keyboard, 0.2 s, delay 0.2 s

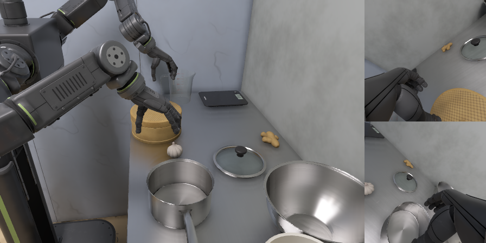R -56 337 568, 0 100 0, 98 0 20, 75, tips 13 -4 104, 18 83 105, 3 84 105, -10 84 102, -24 84 88. L -61 343 940, 1 100 -1, -95 1 -32, 58, tips 12 -4 105, 18 -74 106, 3 -75 106, -10 -75 102, -23 -74 91. Camera 570, 1 49 87, 100 -2 0

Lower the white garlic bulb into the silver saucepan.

R> d7 f24 w39 q1 L> w1 z2
